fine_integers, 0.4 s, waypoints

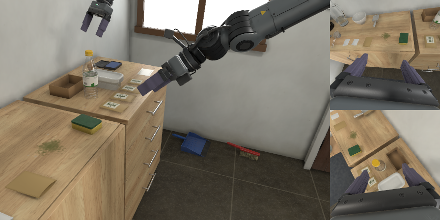R 501 -273 1086, 48 23 -85, 45 -89 1, 94. L 445 277 1053, 66 -33 -67, -64 -71 -29, 94. Base. Camera 710 909 1356, -40 -78 -48, -91 41 8
50116,-27326,108594,-28335,-6742,-8170,9400,44457,27727,105254,25937,-11906,12579,9400,0,0,0

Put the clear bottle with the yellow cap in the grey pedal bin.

50609,-22931,107232,-29825,-5514,-5231,9400,44457,27732,105259,25929,-11908,12573,9400,-8,23,0
